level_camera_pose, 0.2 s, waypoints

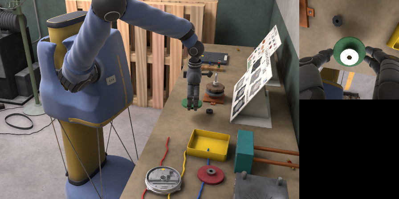R 202 725 1351, 0 100 0, -11 0 -99, 91, tips 0 -58 177, 15 56 178, -15 56 178. Base. Camera 820, 0 47 88, 100 1 0
R550681588500600500489500401091t500500500i500500500m500500500 B500500500

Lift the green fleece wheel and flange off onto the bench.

R549691585500600500485500401076t500520498i500485499m500482499
